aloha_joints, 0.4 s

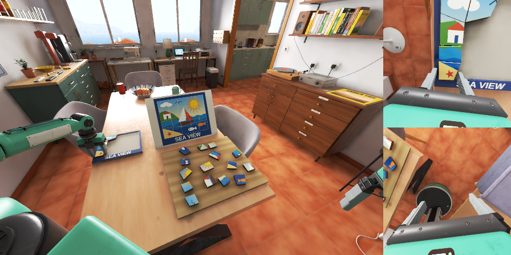R joints 101 65 -79 128 -74 103 -115, 425 -285 253, 0 0 -100, 0 -100 0, 110. L joints 91 96 -104 89 89 -76 31, 405 717 32, 0 1 -100, 61 -79 -1, 52. Torso joints 534. Base. Camera 133 38 582, 74 34 -58, 41 -91 0
[1.585, 1.676, -1.822, 1.554, 1.560, -1.328, 0.535, 0.47, 1.758, 1.131, -1.383, 2.228, -1.285, 1.801, -2.004, 1.00, 0.534, 0.000, 0.000, 0.000]

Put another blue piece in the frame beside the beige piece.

[1.594, 1.681, -1.795, 1.567, 1.548, -1.368, 0.540, 0.51, 1.758, 1.132, -1.383, 2.228, -1.285, 1.801, -2.004, 1.00, 0.534, 0.000, 0.000, 0.000]
